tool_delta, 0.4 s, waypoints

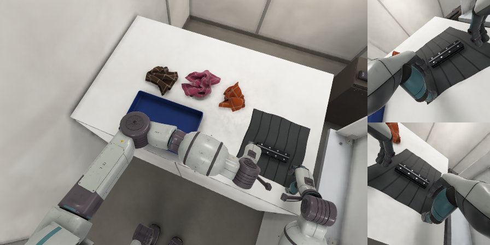R 443 987 87, -1 100 0, 41 1 91, 56, tips 21 20 154, 30 96 155, 6 97 154. L 260 991 188, -1 100 0, -45 0 -89, 58, tips 21 -19 153, 30 -97 155, 6 -97 154. Base. Camera 1847, -4 93 36, 100 4 0

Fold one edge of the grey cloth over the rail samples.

R500510506499500500499t500500500i500500500m500500500 L500505507500500500501t500500500i500499500m500500500 B500500500
